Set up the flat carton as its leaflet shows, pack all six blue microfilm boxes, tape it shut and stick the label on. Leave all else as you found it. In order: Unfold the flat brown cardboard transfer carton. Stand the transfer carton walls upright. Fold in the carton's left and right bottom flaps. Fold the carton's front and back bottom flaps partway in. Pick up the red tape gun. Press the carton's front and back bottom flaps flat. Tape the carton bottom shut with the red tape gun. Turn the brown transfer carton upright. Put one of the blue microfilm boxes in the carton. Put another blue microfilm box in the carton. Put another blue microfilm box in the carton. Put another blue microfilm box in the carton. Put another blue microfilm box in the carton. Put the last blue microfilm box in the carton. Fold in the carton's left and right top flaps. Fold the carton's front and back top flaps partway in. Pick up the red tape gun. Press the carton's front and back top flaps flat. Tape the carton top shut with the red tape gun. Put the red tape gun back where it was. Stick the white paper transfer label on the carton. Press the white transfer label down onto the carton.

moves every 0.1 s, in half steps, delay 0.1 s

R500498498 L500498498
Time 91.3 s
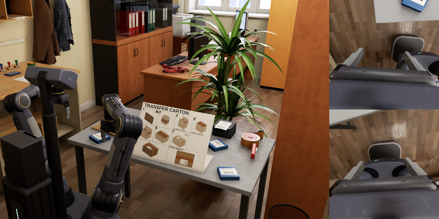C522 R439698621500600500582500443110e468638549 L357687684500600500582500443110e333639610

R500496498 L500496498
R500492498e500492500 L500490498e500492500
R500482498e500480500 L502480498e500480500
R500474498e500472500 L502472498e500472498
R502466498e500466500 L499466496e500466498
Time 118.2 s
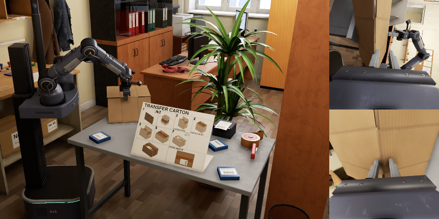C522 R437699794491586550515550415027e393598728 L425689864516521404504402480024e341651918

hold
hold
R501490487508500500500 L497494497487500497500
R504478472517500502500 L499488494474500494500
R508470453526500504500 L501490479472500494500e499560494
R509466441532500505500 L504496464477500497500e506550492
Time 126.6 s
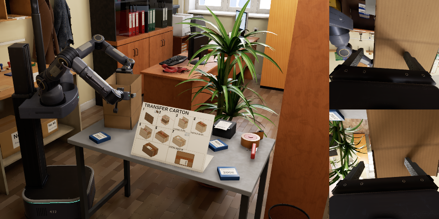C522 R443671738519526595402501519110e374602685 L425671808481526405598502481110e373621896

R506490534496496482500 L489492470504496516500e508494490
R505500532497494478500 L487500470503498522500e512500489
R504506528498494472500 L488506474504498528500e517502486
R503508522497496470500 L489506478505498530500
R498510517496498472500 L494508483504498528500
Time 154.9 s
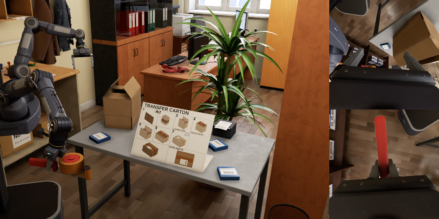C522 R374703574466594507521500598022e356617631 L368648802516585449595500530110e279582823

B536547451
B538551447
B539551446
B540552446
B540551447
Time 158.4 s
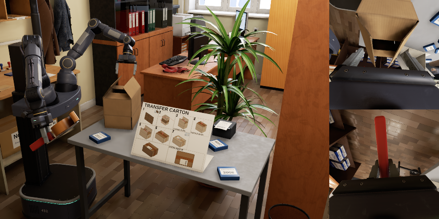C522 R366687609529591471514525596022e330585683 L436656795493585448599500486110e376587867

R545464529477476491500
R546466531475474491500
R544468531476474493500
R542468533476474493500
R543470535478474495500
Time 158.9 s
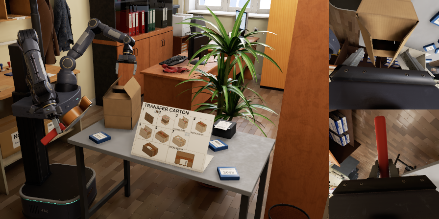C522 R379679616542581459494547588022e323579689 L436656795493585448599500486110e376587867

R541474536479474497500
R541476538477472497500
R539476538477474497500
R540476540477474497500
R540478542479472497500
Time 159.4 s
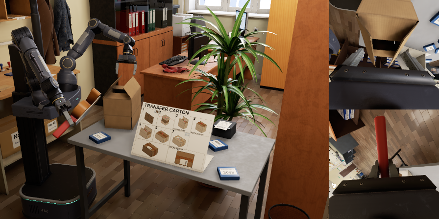C522 R391673626555570454474567570022e316578690 L436656795493585447599500486110e376587867

R541480544479472497500
R541480546477474497500e492506492
R542480548477474497500e501504496
R540482550477472499500e500506492
R535484547477474499500e500506490
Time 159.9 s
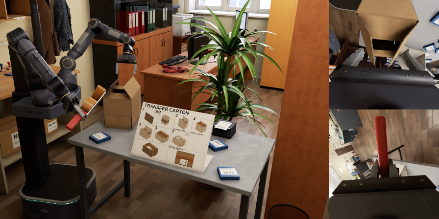C522 R402669638567558454460580544022e311579688 L437656795493585447599500486110e376587867

R533484548477474499500e502508491
R534486550477474499500
R532486550477474497500
R532486552475474498500
R530486551475476498500
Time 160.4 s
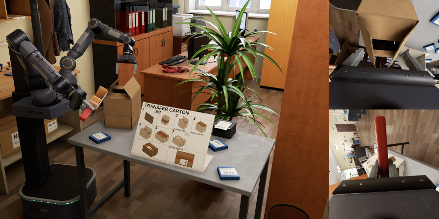C522 R411666651578547459453588512022e312581685 L436656795493585447599500486110e376587867

R528486551477476497500
R528486551475476498500
R526486552474478496500
R526486553474478496500
R524486552474478496500
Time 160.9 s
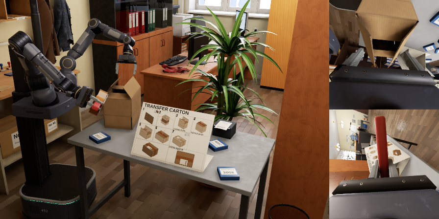C522 R420662665588535467457588478022e316583682 L437656795493585447599500486110e376587867

R522482552474478496500
R522482552474480494500
R521482555472480492500
R520482551472482492500 L498498500500502500500
R518480551471484490500
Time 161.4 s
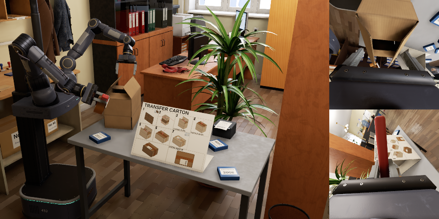C522 R426658679595521477469579447022e321586680 L436656795493585447599500486110e376587867

R517478549471486488500
R515476548471486488500
R512472544471490488500
R510470545470492486500
R508468543470494484500
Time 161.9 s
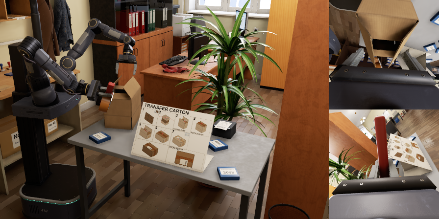C522 R431652692599505485485562423022e328589678 L436656795492585448599500486110e377587866

R505468540470496484500
R502466536469500482500
R499466533471502480500e533520492
R495466532471506480500e536522494
R493470530471510482500
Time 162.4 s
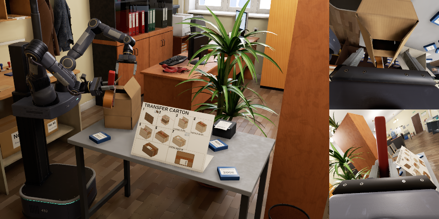C522 R432644702598484487494538408022e336592677 L437656795492585448599500486110e377587866

R491480533473514481500
R490492535476516483500
R490512539483514489500
R492524539492508494500
R495518524
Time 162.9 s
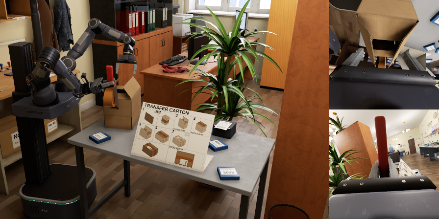C522 R430643711593468480486518403022e352601677 L437656795492585448599500486110e377587867

hold
R498496500
R498496500498500500500
hold
hold
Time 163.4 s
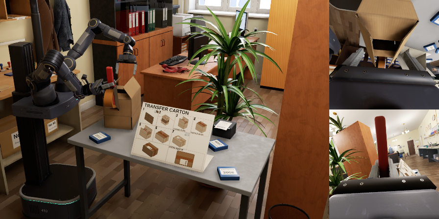C522 R430645713592467480485517403022e357605678 L436656795492585448599500486110e377587867

hold
R495496503 L493498504 B502501499
R491496506500498498500 L487498507500498500500 B505502496
R490498509 L483500508500496500500 B507504493
R488498509498496500500 L477500509500496500500 B510505491
R484496512498496500500 L472498512500496498500 B511505490
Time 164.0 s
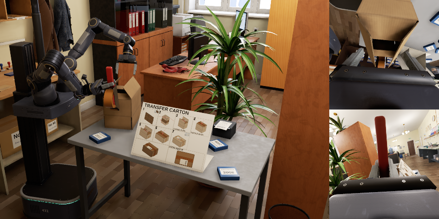C522 R430645713592466480485518403022e357605678 L436656795492585447599500486110e377586867

R486498509500496500500 L472498512500496500500 B511505490
R484498510 L472498511500496500500 B511505491
R486496509500496498500 L477498509 B509505492
R491496506 L483500508 B507503494
R495498503 L489498505 B504502497
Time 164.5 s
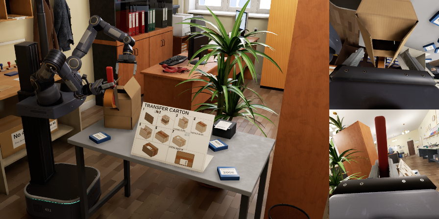C522 R430645713592466480485517403022e359604678 L437656795493585447599500486110e379582868

R496498501 L496498501500498500500
hold
L498498500500500500500
hold
hold
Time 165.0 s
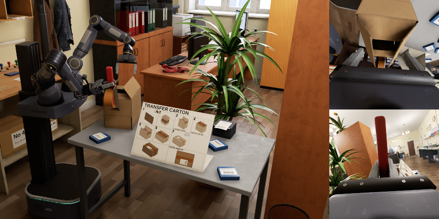C522 R430645713592466480485517403022e360605678 L437656795493585447599500486110e379581868

hold
hold
R498498500500500500500 L498512498
R500498500500500502500 L500528498
R500498502 L500538498500502500500
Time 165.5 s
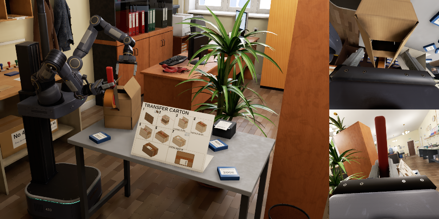C522 R430645713592467480485517403022e360605678 L437658795493585447599500486110e380582868

R499498504 L498542500500502500484
R499500506 L496538501
R499500506 L498528502500498500466
R498500509 L496528501
R500500508 L496528501500500500460
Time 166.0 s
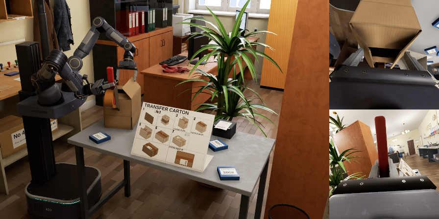C522 R431646714592467480485517403022e361605678 L437667795492585447599500485110e384585868

R500500508 L498528500500500500490
R500500508 L498530502502500500474
R500500510 L497528503
R500498510 L497532503500500502487
R500496510 L496532501500500502500
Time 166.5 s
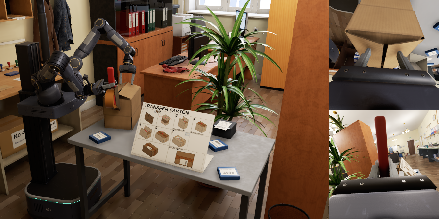C522 R431646717592467480485517403022e363607679 L437674795493585447599499485075e387587868

R501496512 L496528501500500500488
R499496513 L496522501
R499496513 L496518501
R501496514 L496516501502500502500
R503496512
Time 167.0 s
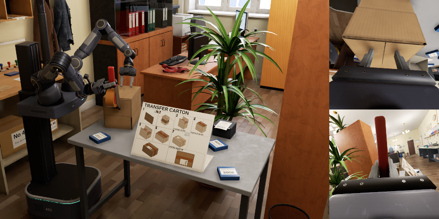C522 R431646720592467480485517403022e366608680 L437678795493584447599500485056e389589869

R500496510 L496516501
R500494510
R500488508
R499478506
R499468504
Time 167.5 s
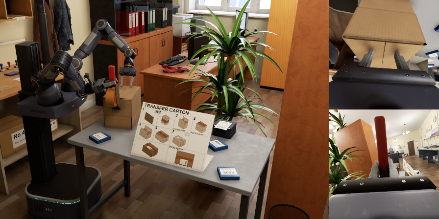C522 R432645721592467481485514402022e367607681 L437678795492585447599500485056e390589869

R499460504
R499456504
R499454504
R498454502
R500458500
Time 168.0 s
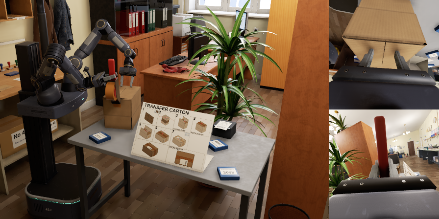C522 R432635721592467481485514402022e359598683 L437678795492585447599500485056e390589869

R500466502
R500472508
R500484516
R501492524496500499500
R504500526494500499500e525514502
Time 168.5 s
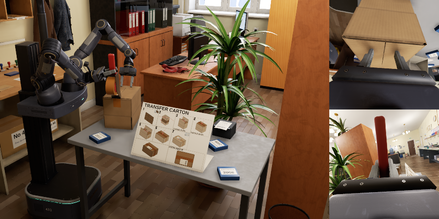C522 R432628724592467480485517403022e354592686 L437678795492584447599500485056e390589869

R503506524494500501500
R503508530492500502500
R504506536488500503500
R504506534486500503500
R502506526486500503500
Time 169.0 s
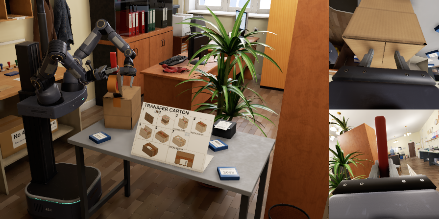C522 R433628732592466482485512402022e361594688 L437678795492584447599500485056e390589869

R501508514
hold
hold
R499510506493500504500 L496498501502500500503
R502508516491500504500 L498480502e490496502
R502506528486500503500 L513460503
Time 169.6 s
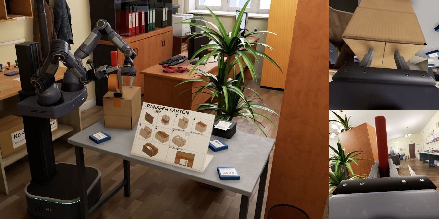C522 R434627734592466483485508401022e362594690 L437678795492585447599500485056e389589869

R503506538480500504500 L532450507500496500500
R503506551477500505500 L558446510500494500500
R505506558475500506500 L574446512502492500500
R506508552477500505500 L571458513502492500500
R503510542482500504500 L558468510500494500500
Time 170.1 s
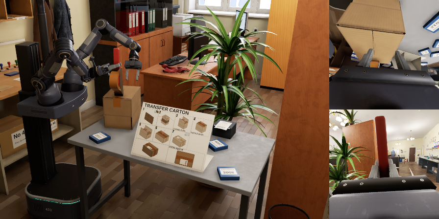C522 R436626746593466488485493401022e367593697 L449665797494585448599500490059e390589867

R503512538484500504500 L553470508500494500500
R503512540484498504500e528510522 L553470507502494500500
R507514556479498505500e534512533 L568462509502492500500
R510516572475500506500e538510549 L580454511500490500500
R510520580475500506500e538512559 L570456511500488498500
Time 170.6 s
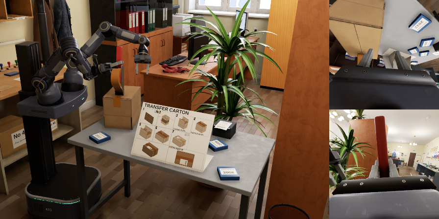C522 R438626759594466495485474404022e373593705 L466656799497586448600501496059e398593862

R509522584475500506500e538514561 L551458507500490498500
R510526590473498506500 L529460500500492500500
R511528594473498506500 L515464495502492500500
R508528582477500505500 L506472492502494498500
R508526570480500504500 L502478491500496498500
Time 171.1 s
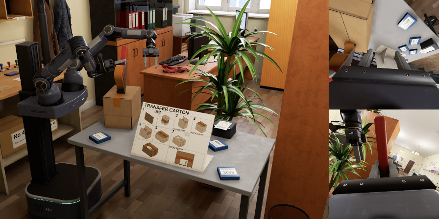C522 R441630782596471504487447416022e381594722 L479645801502586449600501505059e404597856

R507526560484500504500 L500482492500496500500
R507526560484498504500e523522546 L500484490500496500500
R509532578481498506500e522528561 L499484486500496500500
R511538596477500505500e522532577 L498486480500496500500
R509536594479500505500 L486492466502496500500
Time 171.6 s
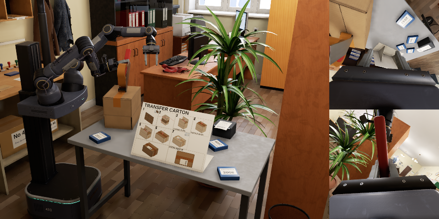C522 R444636802597476510489428431022e386598738 L480640798504586449600500509059e404595854

R509530584484500504500 L472496447506496499500
R509524576490498502500 L454498424510496500500e486478476
R508522570493498504500 L444498414513496501500
R509520568495500503500 L438498416513498501500
R506516564496500501500e505534550 L436502426513498501500
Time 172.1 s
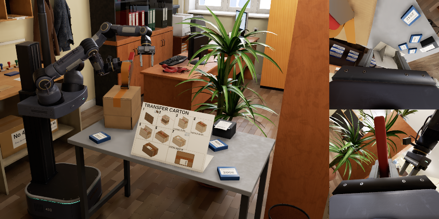C522 R448643825597482515492415447022e387604756 L472639782506589455599500513059e400590848

R505512550498500500500 L436522443511500502500
R504508536 L436544455511500502500
R501506522504498501500 L446556469509500502500
R498504509 L456558477506500501500
R499502504 L461558482506500501500
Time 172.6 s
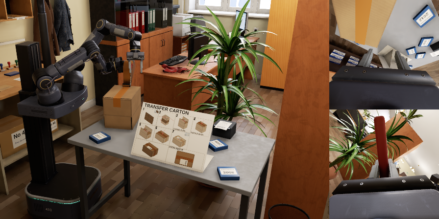C522 R449646838597484516493412453022e387609766 L456648768505593464599500513059e396585842

R499500504 L463556482506500501500
R498500502 L466554485
R498502502 L469556489504500501500e509508494
R498502502 L471554488
L475552489502500500500
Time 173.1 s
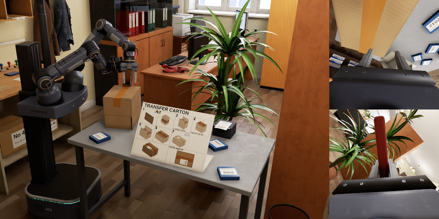C522 R450646839597484516493412453022e387609767 L446664764504595469599500513059e396585839

R498500502 L480550492504500499500
R499500504 L487544495
R500502508 L493536497
R500502510 L498528498
R500500516 L498520500
